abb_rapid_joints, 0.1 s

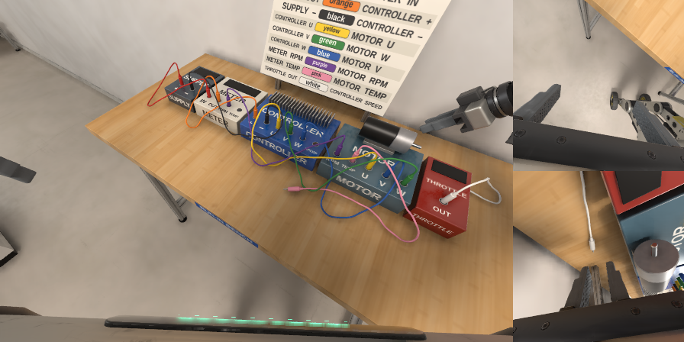R joints 55 62 -52 63 100 -67 125, 546 -436 105, 38 39 -84, -71 71 1, 25. L joints -25 65 51 127 83 -111 10, 294 429 215, 20 -3 -98, -15 -99 0, 110. Torso joints 481. Base. Head 2 54. Camera 113 2 483, 58 2 -81, 3 -100 0
T_ROB_R: MoveAbsJ [54.6,62.4,-52.3,63.5,100.5,-67.2,125.3], vmax, fine, tool0;
T_ROB_R: g_MoveTo 24.6;
T_ROB_L: MoveAbsJ [-24.7,65.4,50.9,126.7,82.6,-110.7,10.2], vmax, fine, tool0;
T_ROB_L: g_MoveTo 110.0;
Set_torso [480.6];
Set_base [0.0,0.0,0.0];
Set_head [1.9,54.4];

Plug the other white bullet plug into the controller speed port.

T_ROB_R: MoveAbsJ [49.1,62.0,-53.7,61.6,106.6,-56.9,122.1], vmax, fine, tool0;
T_ROB_L: MoveAbsJ [-24.6,65.4,50.9,126.7,82.6,-110.7,10.2], vmax, fine, tool0;
